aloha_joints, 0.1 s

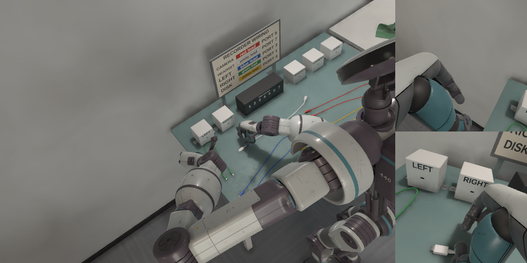R joints 26 10 -47 99 -5 -67 62, 597 137 29, 7 30 -95, 100 -8 4, 11, tips 24 36 133, 26 80 135, 8 54 93. L joints 50 87 -72 130 13 -57 136, 538 425 222, 42 -31 -86, -62 -78 -2, 11, tips 21 -36 153, 23 -80 155, 9 -54 93. Torso joints 553. Base. Camera -343 649 1560, 59 -18 -79, -51 -84 -19
[0.871, 1.521, -1.248, 2.274, 0.226, -1.000, 2.369, 0.09, 0.021, -0.036, 0.153, 0.023, -0.080, 0.155, 0.009, -0.054, 0.093, 0.462, 0.171, -0.824, 1.732, -0.086, -1.161, 1.082, 0.09, 0.024, 0.036, 0.133, 0.026, 0.080, 0.135, 0.008, 0.054, 0.093, 0.553, 0.000, 0.000, 0.000]

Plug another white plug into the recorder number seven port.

[0.871, 1.521, -1.248, 2.275, 0.225, -1.000, 2.369, 0.09, 0.021, -0.036, 0.153, 0.023, -0.080, 0.155, 0.009, -0.054, 0.092, 0.457, 0.175, -0.823, 1.742, -0.086, -1.165, 1.082, 0.10, 0.024, 0.036, 0.133, 0.026, 0.081, 0.135, 0.008, 0.054, 0.093, 0.553, 0.000, 0.000, 0.000]
